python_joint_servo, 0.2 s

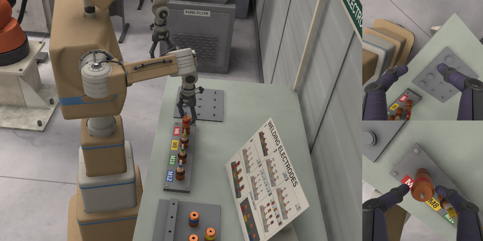R joints 90 -13 -124 70 -58 11 -121, 376 -29 100, 0 -1 -100, 45 -89 1, 43, tips 0 -31 146, 0 29 147. L joints 112 46 -119 128 -71 4 15, 310 300 221, 0 0 -100, 89 45 0, 49, tips 0 33 146, 0 -33 147. Torso joints 657. Base. Camera 69 -1307 1245, 16 73 -66, 98 -18 4
right.servo_j([1.573, -0.224, -2.165, 1.226, -1.008, 0.187, -2.107])
right.gripper.move(0.043)
right.move_thumb(0.000, -0.031, 0.146)
right.move_index(0.000, 0.029, 0.147)
left.servo_j([1.956, 0.809, -2.071, 2.232, -1.241, 0.070, 0.268])
left.gripper.move(0.049)
left.move_thumb(0.000, 0.033, 0.146)
left.move_index(0.000, -0.033, 0.147)
torso.move(0.657)
base.move(0.000, 0.000, 0.000)

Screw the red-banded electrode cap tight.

right.servo_j([1.597, -0.235, -2.202, 1.246, -0.970, 0.208, -2.553])
right.gripper.move(0.038)
right.move_thumb(0.000, -0.026, 0.146)
right.move_index(0.000, 0.024, 0.147)
left.servo_j([1.959, 0.810, -2.070, 2.233, -1.242, 0.073, 0.269])
left.gripper.move(0.050)
torso.move(0.656)
